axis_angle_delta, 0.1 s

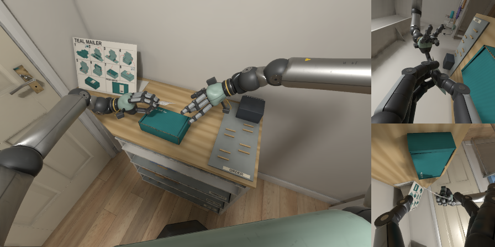R 577 -99 199, 27 77 -57, -91 41 13, 86, tips 0 -52 146, 23 103 129, 0 51 147, -23 101 131. L 602 50 194, -15 -99 8, -17 -5 -98, 0, tips 0 7 145, 23 3 144, 0 -7 147, -23 0 146. Base. Head -8 50. Camera 132 -12 608, 63 -9 -77, -14 -99 0

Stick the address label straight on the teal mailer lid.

right position: -0.7 0.7 -1.4; rotation: -0.94 0.14 0.30 17.2; gripper: 10.8; thumb: 0.0 -1.3 0.0; index: 0.0 -0.1 0.0; middle: 0.0 1.2 0.0; ring: 0.0 0.2 -0.2
left position: -0.2 -0.2 -1.1; rotation: 0.78 0.55 -0.31 6.6; thumb: 0.0 -0.8 -0.3; index: 0.0 -0.1 0.0; middle: 0.0 0.8 -0.4; ring: 0.0 0.3 -0.1
base: 0.0 0.0 0.0
head: 0.1 0.0
